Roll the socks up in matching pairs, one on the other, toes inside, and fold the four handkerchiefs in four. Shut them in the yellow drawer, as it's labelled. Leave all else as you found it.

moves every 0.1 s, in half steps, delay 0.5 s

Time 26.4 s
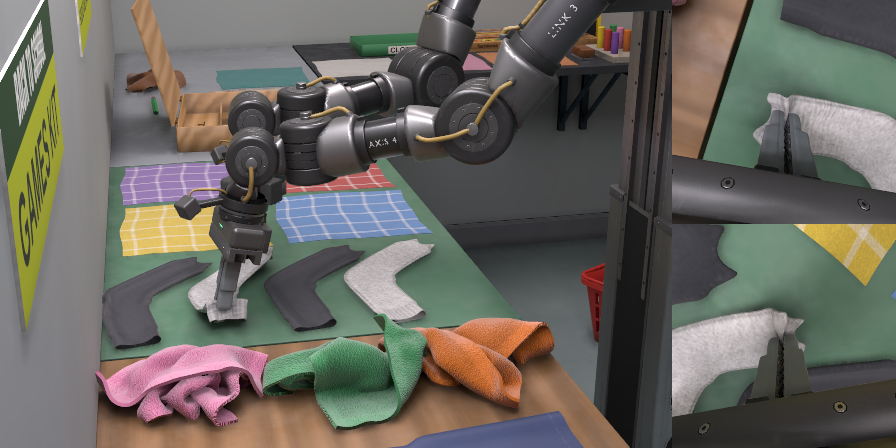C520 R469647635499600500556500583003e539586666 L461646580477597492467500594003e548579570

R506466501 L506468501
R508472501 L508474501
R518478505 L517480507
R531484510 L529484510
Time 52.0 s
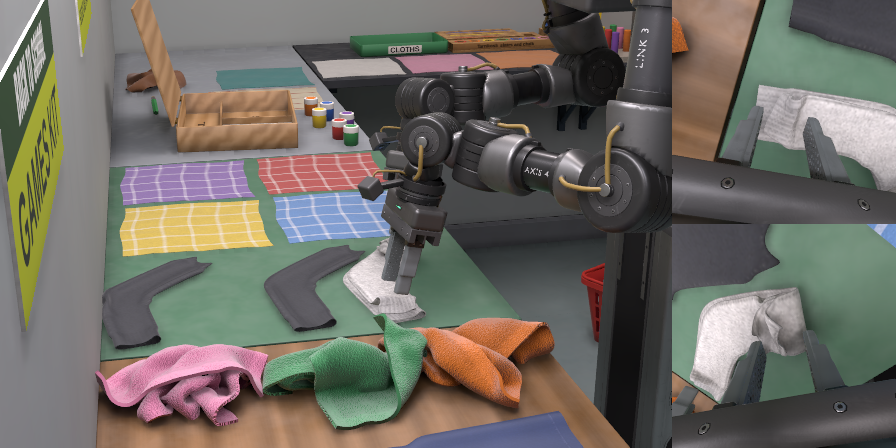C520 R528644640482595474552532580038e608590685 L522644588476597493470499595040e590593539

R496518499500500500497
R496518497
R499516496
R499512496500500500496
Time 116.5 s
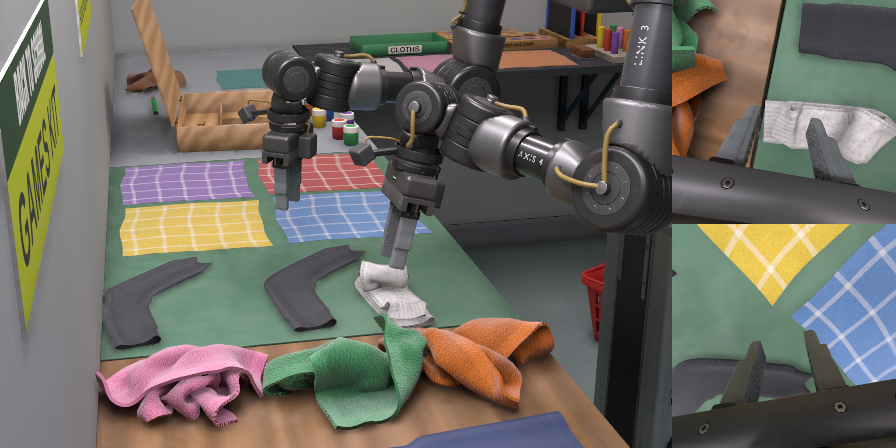C520 R480637659497600500536501593039e555594680 L521632583477597488483509598046e585591534

R469500522 L500512542491516495500
R480500513500504500500 L501514536486516498500
L501516535484518502500
R498500502 L501516535482518501500
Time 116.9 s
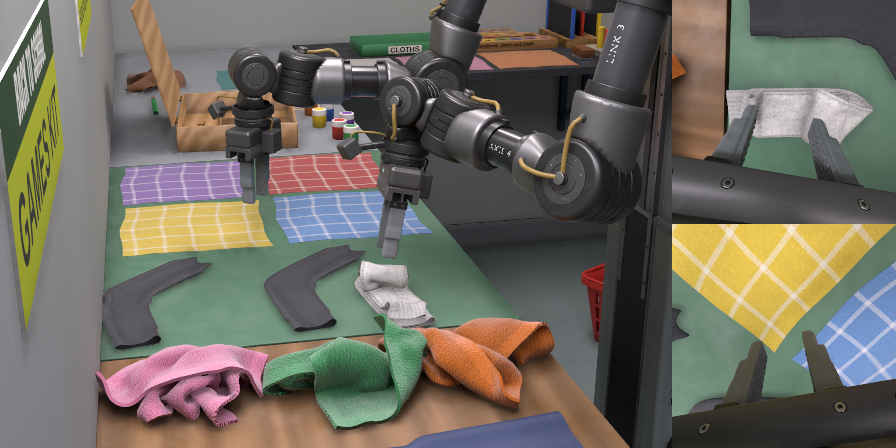C520 R466637669499600500544500590036e543590681 L520635598482597485494514599050e577592547

R500500500 L499518532481520503500
L500518530479520503500
L500516526482518501500
L501514520486514500500
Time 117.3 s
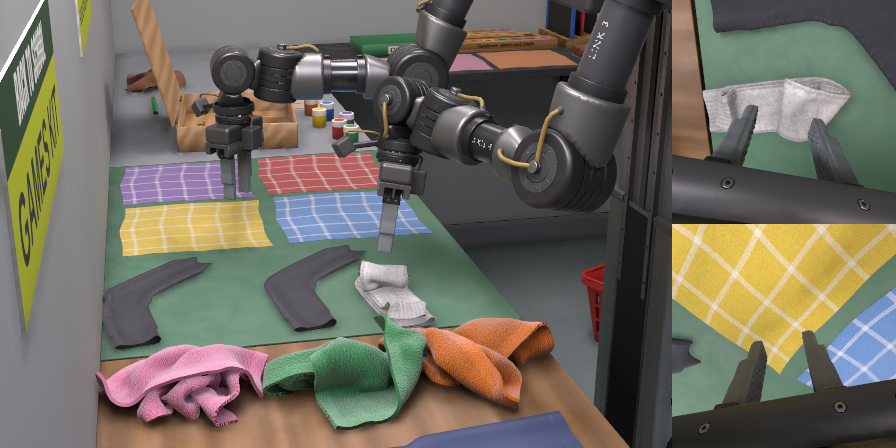C520 R459637674500600500548501588036e536587682 L519638608484597479505522597050e572591555

L502510514490510501500
L501506510492508501500
hold
hold
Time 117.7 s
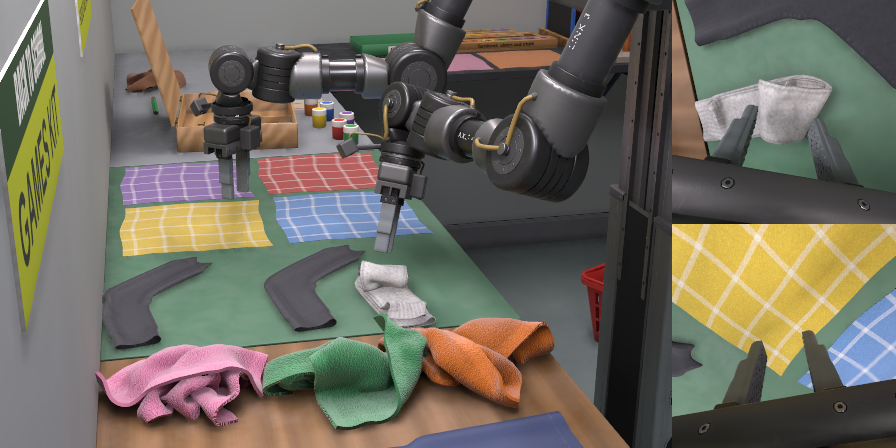C520 R458637674499600500548500588036e536587682 L519641614479593468518535592050e564589561

hold
L502504498500500500503
L500510498
L500516498
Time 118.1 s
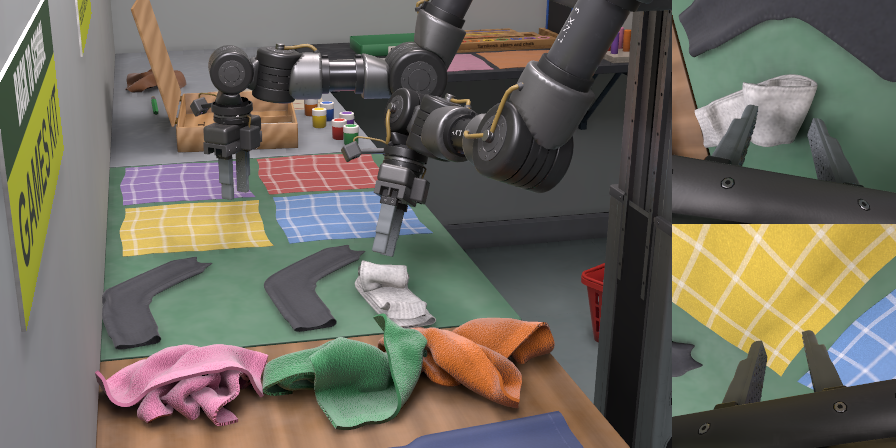C520 R458637674499600500548500588036e536587682 L519643618476589462525543587050e561587567

L499520496
L499524496
L499524494
L499520496
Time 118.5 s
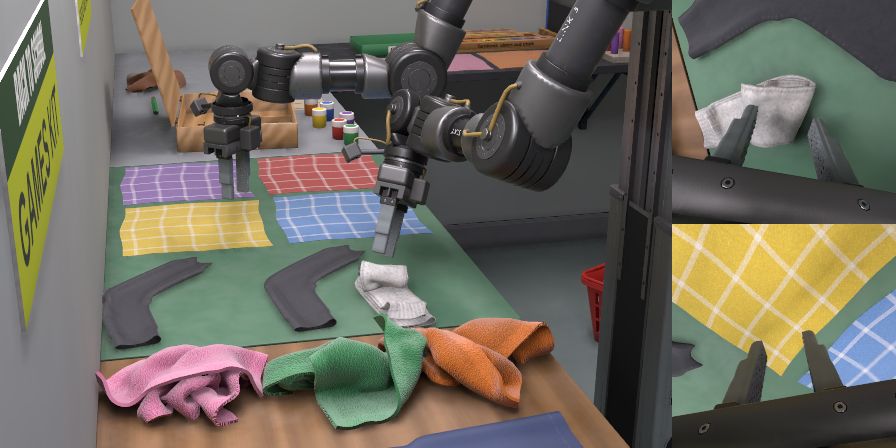C520 R458637674499600500548500588036e536587682 L519644618475589462525544586050e561587567

L499514496500500500496
L500510498
L500508498502500500490
L500506498
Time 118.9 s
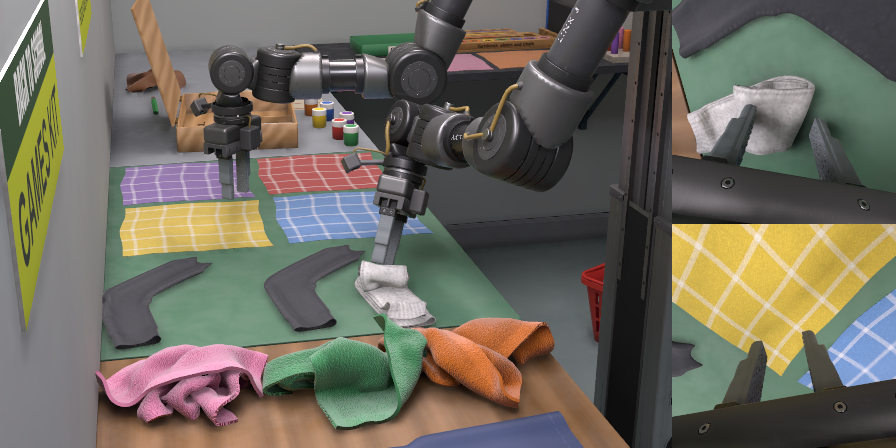C520 R458637674499600500548500588036e536587682 L519648617476589462525544586053e562587567

L499506496500500500494
hold
L498504498500500500493
L499506496
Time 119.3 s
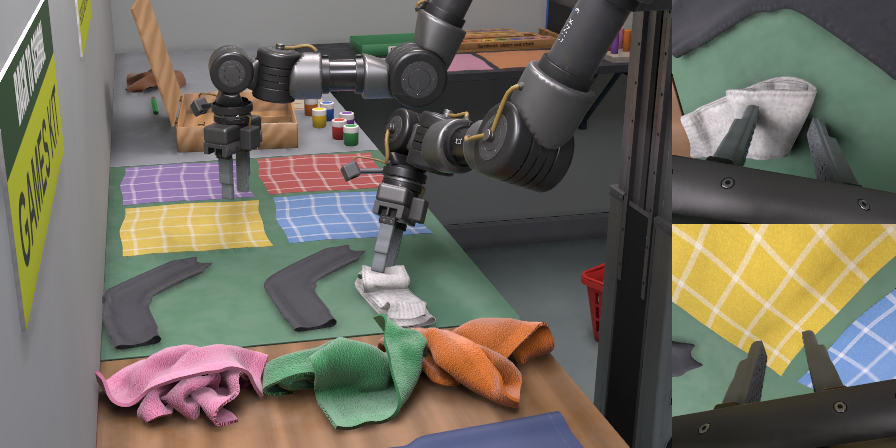C520 R458637674499600500548500588036e536587682 L519651616476589462525544586044e562587567

L499502496500500500495
hold
L499500496500500500493
L499500496
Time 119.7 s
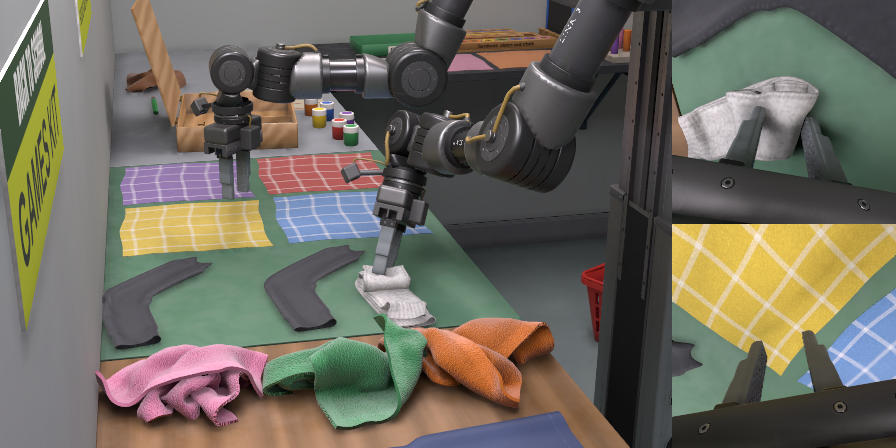C520 R458637674499600500548501588036e536587682 L519652616476589462525544586031e562587567

L499498494500500500494
L499498494
L499500494500500500494
L499500496
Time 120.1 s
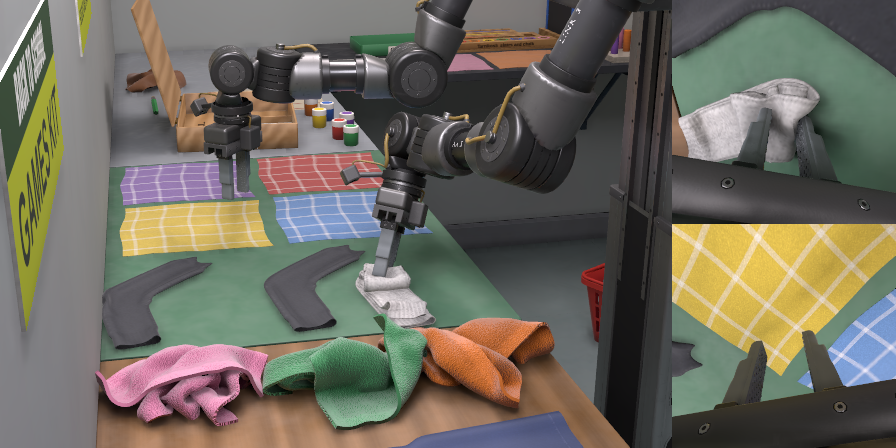C520 R458637674499600500548500588036e536587682 L519652615476589462525544586019e563588566

hold
hold
L500500500500500500495
L500500500500500500495
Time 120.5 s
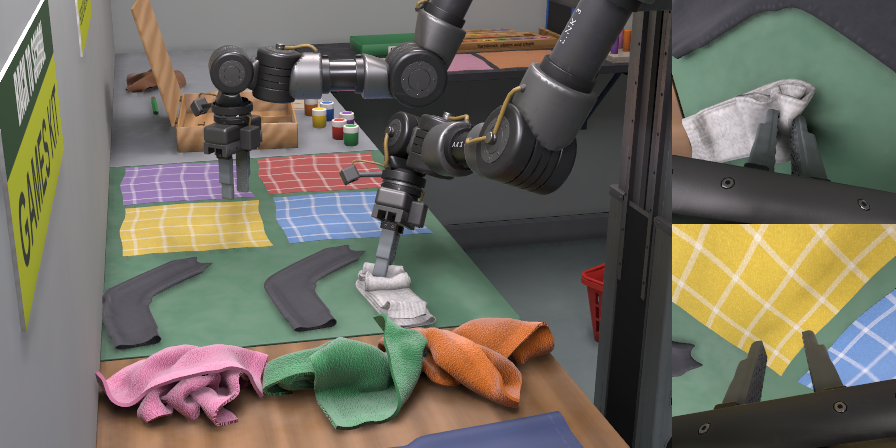C520 R458637674499600500548500588036e536587682 L518652614476589462525544586010e562588565

hold
L500500498
hold
hold
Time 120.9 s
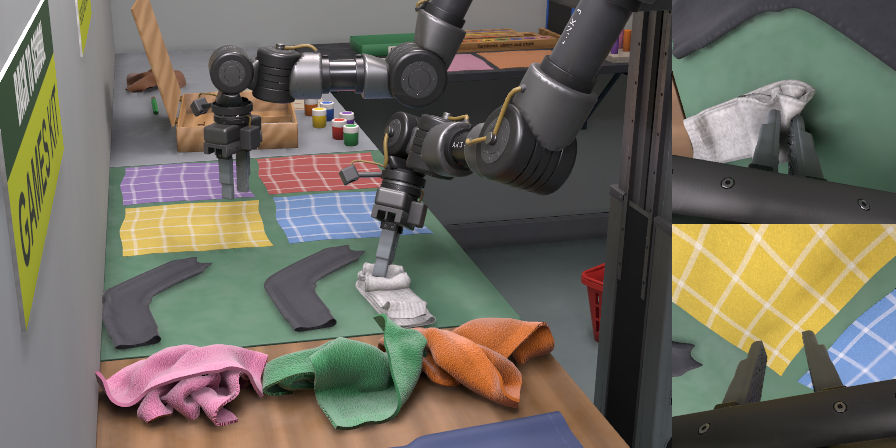C520 R458637674499600500548500588036e536587682 L518652614476589462526544586008e562588565

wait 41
Le505502509
hold
Le504500517
hold
Le497496520
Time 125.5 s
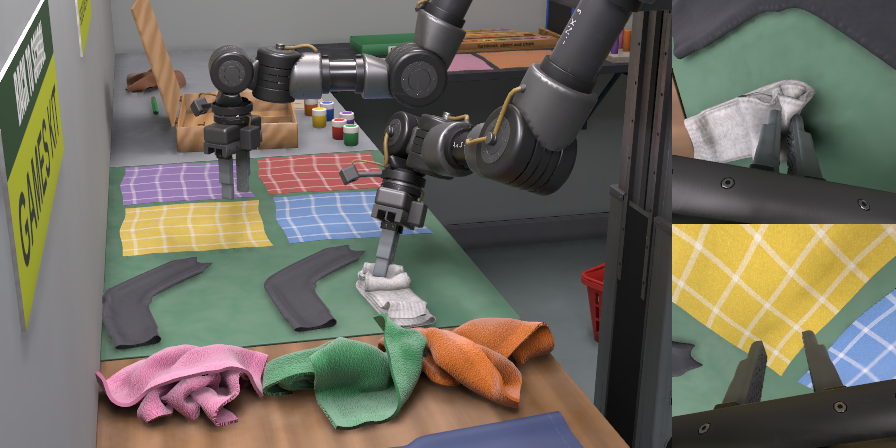C520 R458637674499600500548500588036e536587682 L518652614476589462526544586008e562588565

L500500500502500500500
L498496498504498499500
L501494496508496497500
L503492494515494494500
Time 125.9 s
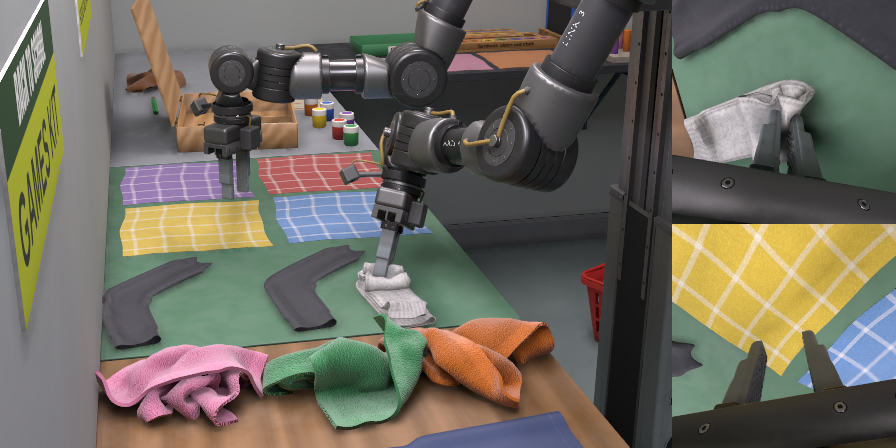C520 R458637674499600500548500588036e536587682 L518652614475589462525544586008e563588567

L503490492519492495500
L501486490523490493500
L503486490523490493500
L503486492525490494500
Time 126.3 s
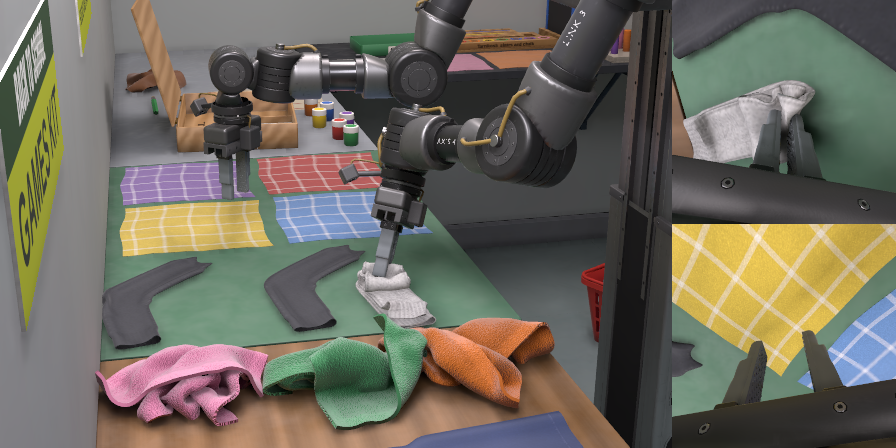C520 R458637674499600500548501588036e536587682 L518651614476590464525542587008e563588569

L503486492523490495500
L503488490522488499500
L503488490520488501500
L503488490520488501500
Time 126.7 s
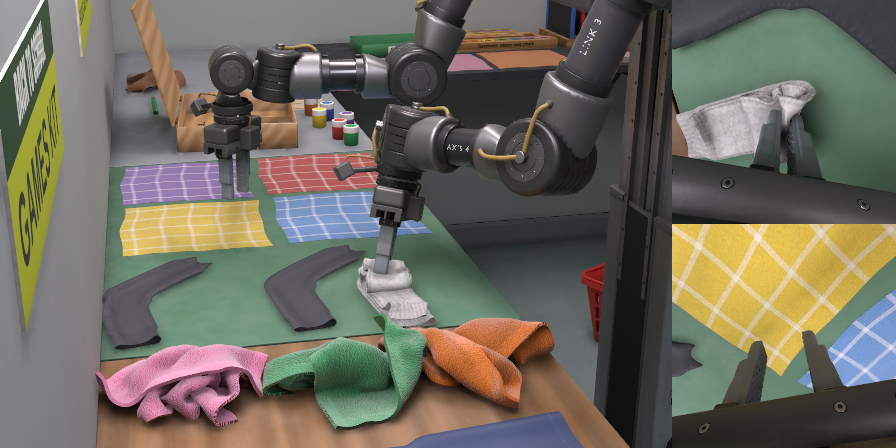C520 R458637674499600500548500588036e536587682 L519649612483595476521528594008e569590565

L503486490522486501500
L503488490524486501500
L504488488522486503500
L503490490522486503500
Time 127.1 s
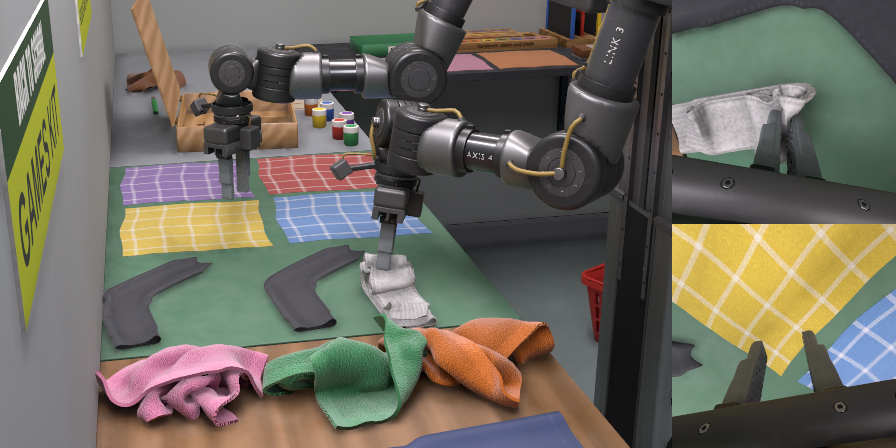C520 R458637674499600500548500588036e536587682 L519646610486599490515512598008e579593565

L503492490522486501500
L506494489522486501500
L506498489520486503500
L506500489520484505500e532498517
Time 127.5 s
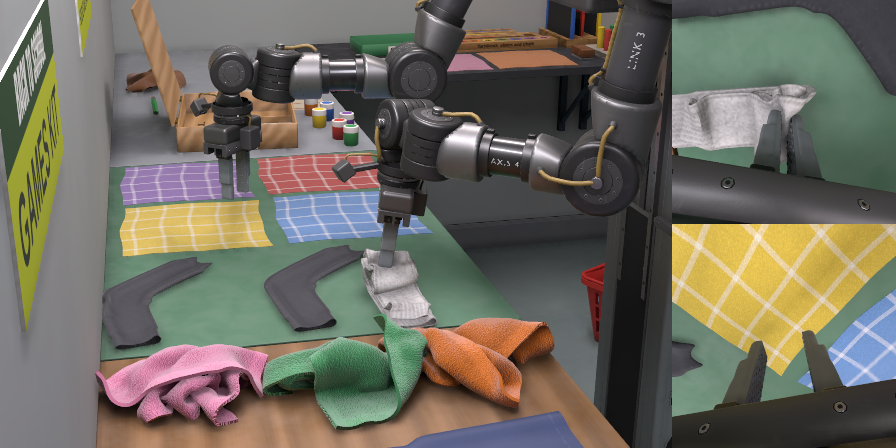C520 R458637674499600500548500588036e536587682 L520644608486599505505496600008e588595566

L506500489519484507500e529498510
L504500486517484507500e529500506
L506502489518484505500e529498506
L506504489520484505500e529498506
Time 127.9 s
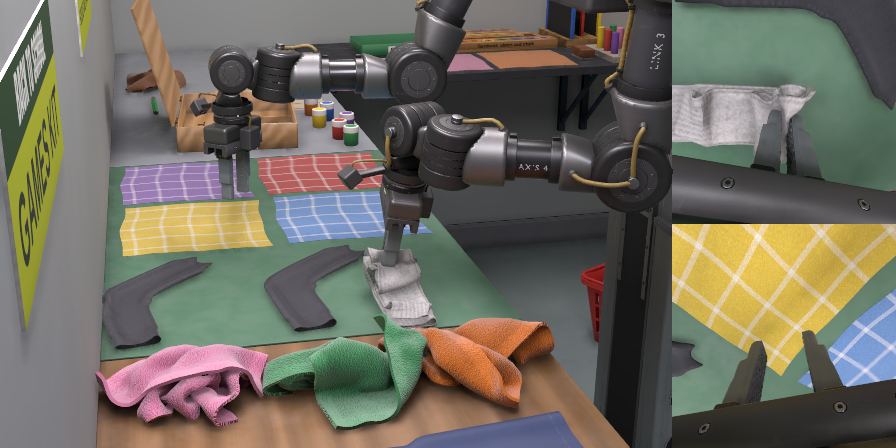C520 R458637674499600500548500588036e536587682 L521642606483597518496481598007e598595571

L506504489519484507500e529496506
L506504489517484507500
L505504491515486506500
L505504491515486506500
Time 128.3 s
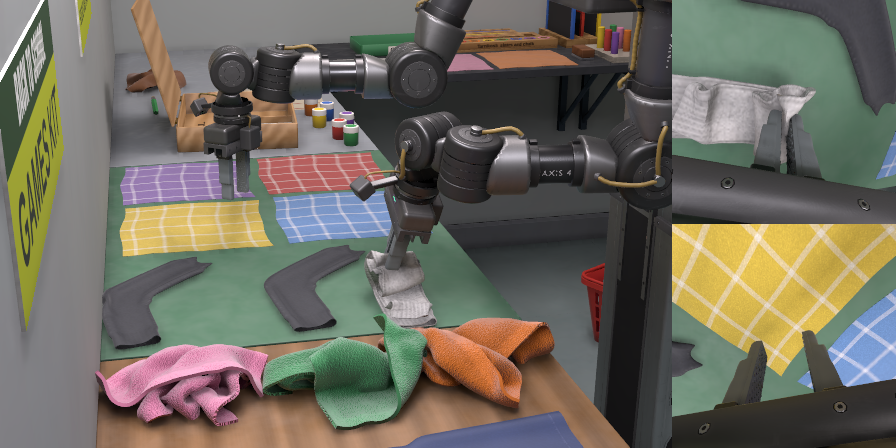C520 R458637674499600500548500588036e536587682 L522642603476593529485467593007e606595575

L503506490515488506500
L503508490516488504500
L503514492516488504500
L503516494517488507500
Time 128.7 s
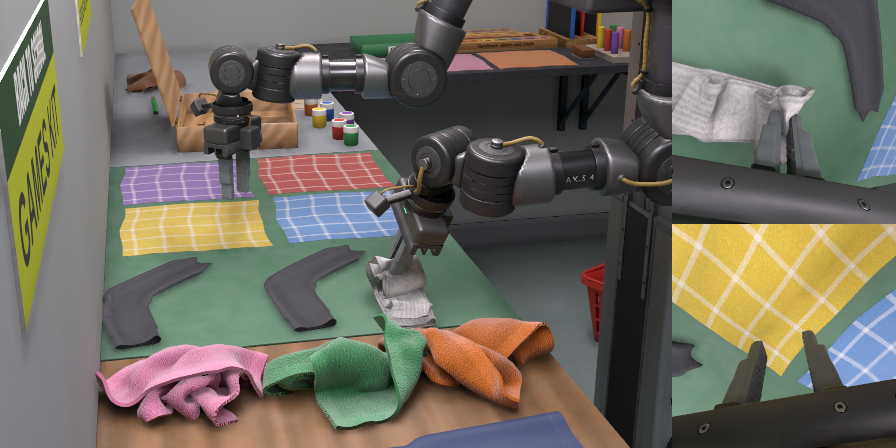C520 R458637674499600500548500588036e536587682 L523643601468587537477455586007e612594575

L503516494513488506500
L503512494510490503500
L501506496506494503500
hold
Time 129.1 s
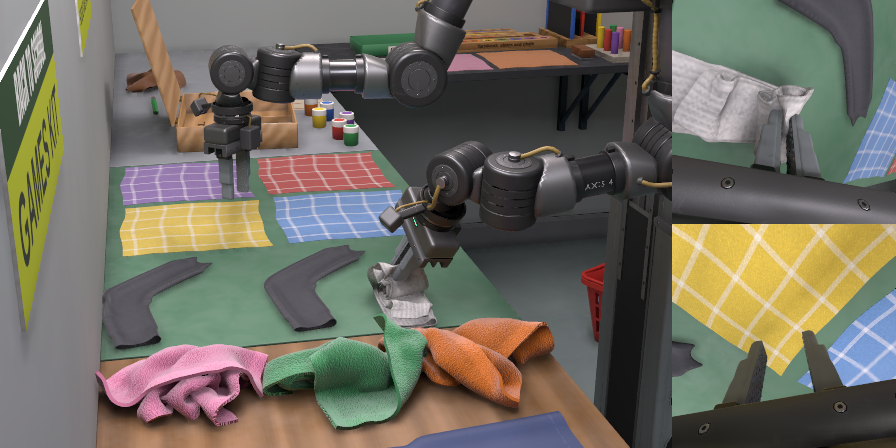C520 R458637674499600500548500588036e536587682 L524644600463582543473446580007e615594575

hold
hold
L502502500
hold
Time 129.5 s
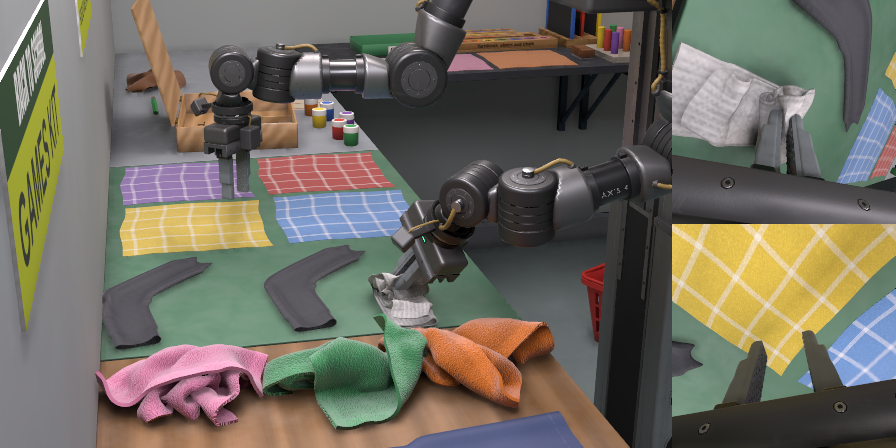C520 R458637674499600500548500588036e536587682 L524647598456577547469438572007e619593575

hold
hold
hold
hold
L500500498
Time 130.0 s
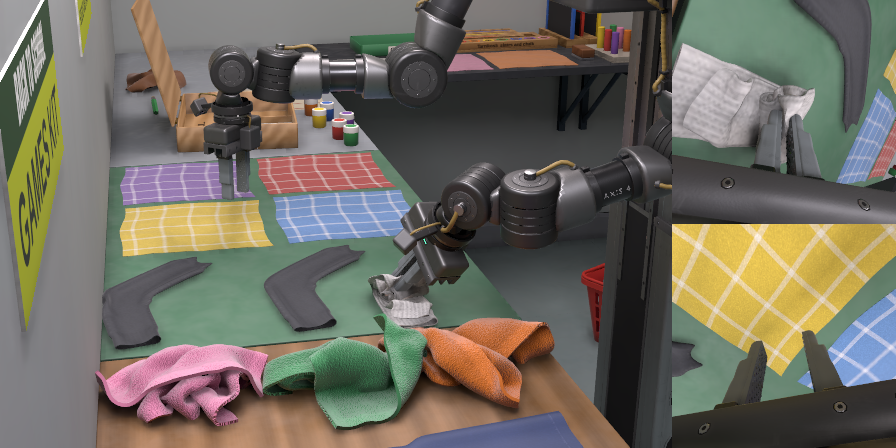C520 R458637674499600500548500588036e536587682 L524648598456577547469438572007e619593575

L501500494
L499500492
L499502490502500500505
L501502492
L503502494
L503502496
L503504496500500498510
hold
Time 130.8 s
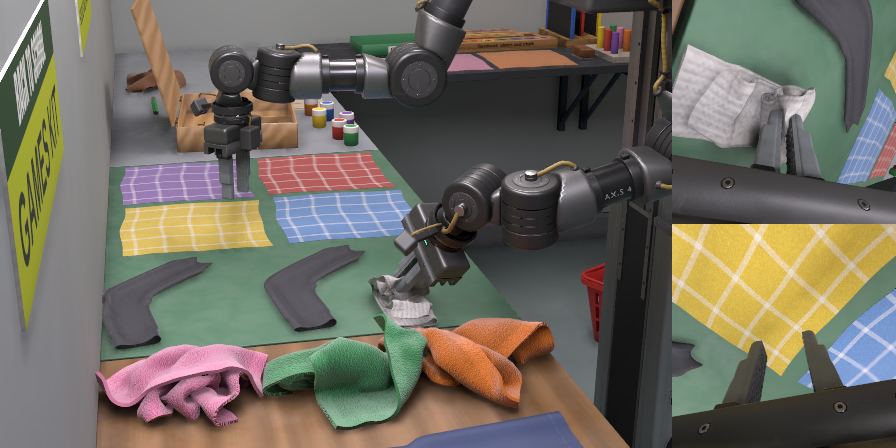C520 R458637674499600500548500588036e536587682 L524648597456577547469438572007e619593574

hold
hold
hold
L503496496
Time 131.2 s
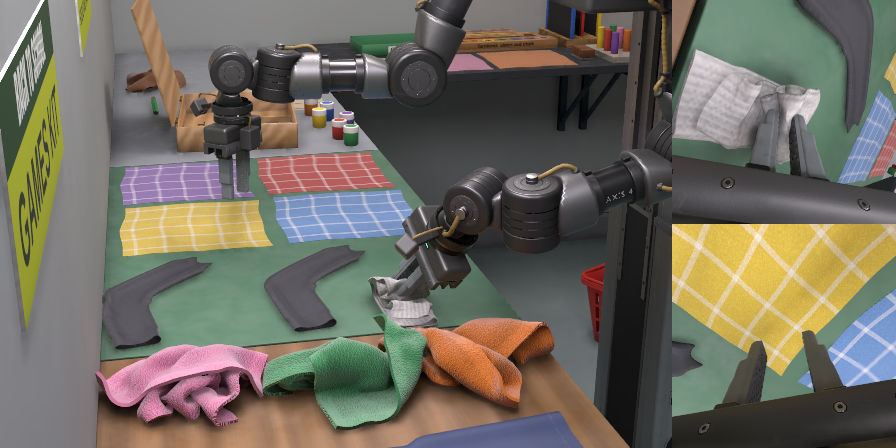C520 R458637674499600500548500588036e536587682 L525648596456576547469438572019e619593573

L507490493498500502504
L512484488
L514478484500500500506
L517474482
L515472482
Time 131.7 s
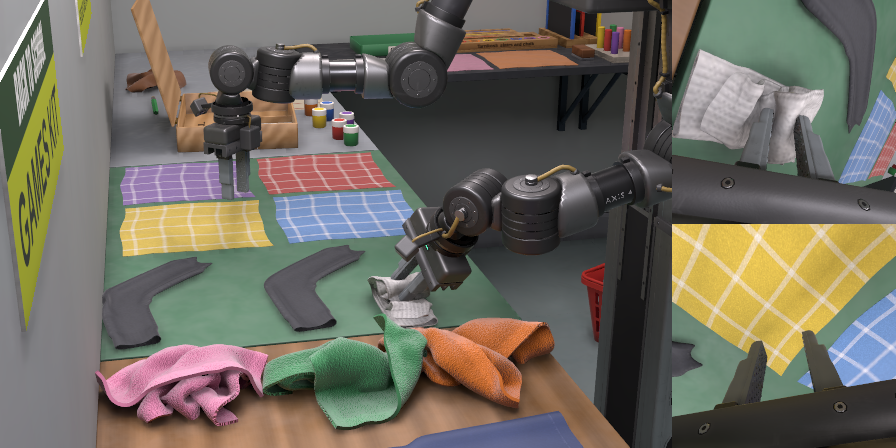C520 R458637674499600500548500588036e536587682 L525649596457577547469438572022e619593573

L512476486
L509480491500500500505
L505486497496502497500
L498488502492502497500e487502504
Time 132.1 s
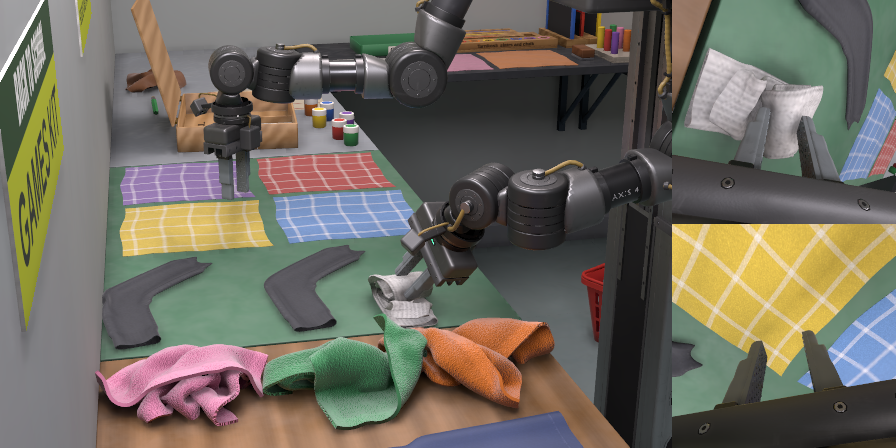C520 R458637674499600500548500588036e536587682 L527645594456577547469438572028e621593571

L493490505485504494500e478504513
L493490509479504491505
L490492511473506488500
L488492510468506485503
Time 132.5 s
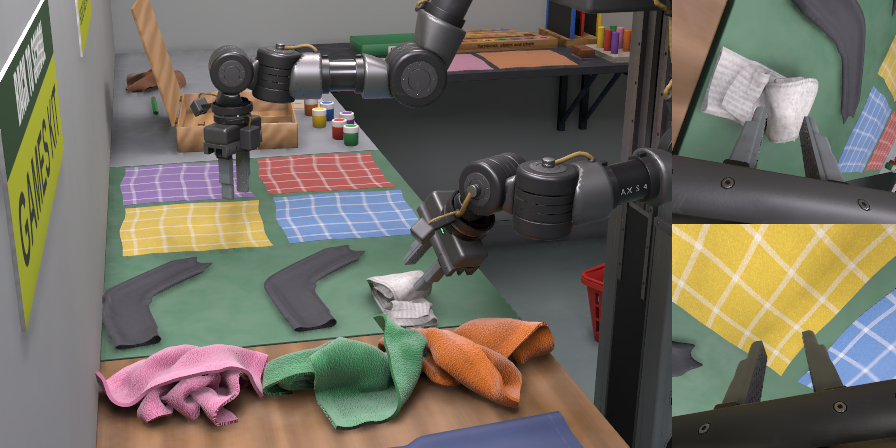C520 R458637674499600500548500588036e536587682 L530640590457577547469438572033e622593568

L488492510464506485500
L488492510464506485503
L488496510466506485500
L488494512466506485503
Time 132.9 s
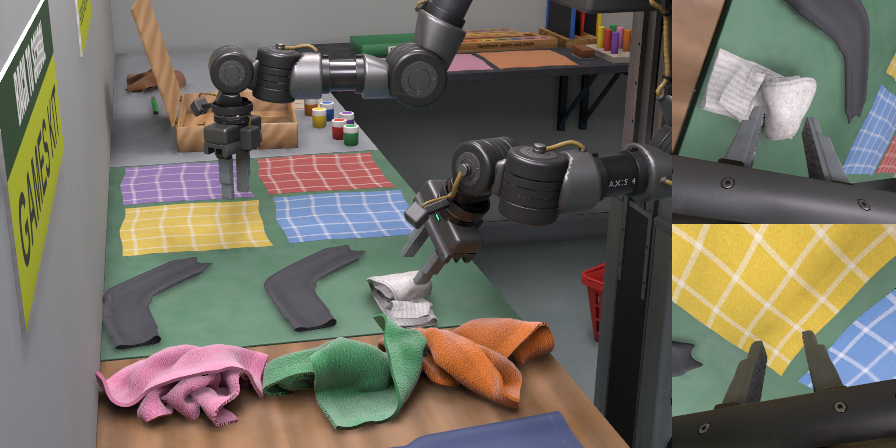C520 R458637674499600500548500588036e536587682 L529638591461583540468447578038e618594570

L491496509467506487500
L493496507473504488503
L495498505481504491500
L495498505489502494500
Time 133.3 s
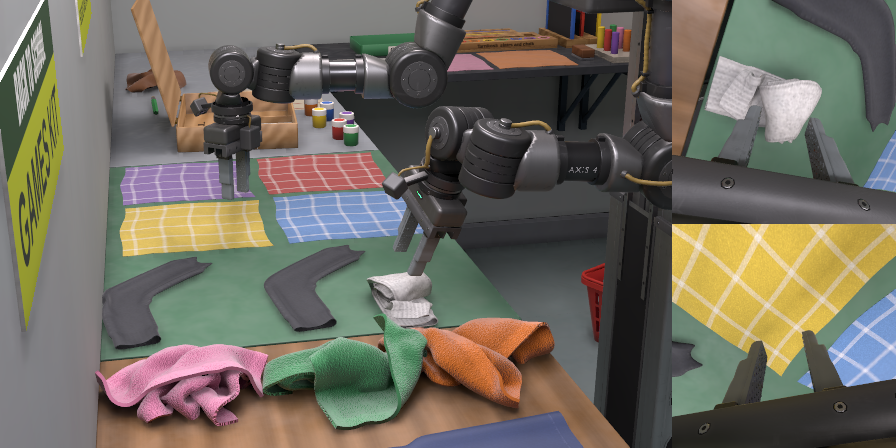C520 R458637674499600500548500588036e536587682 L526637594472594518467473591044e606595574

hold
L500498500498500500500
hold
hold
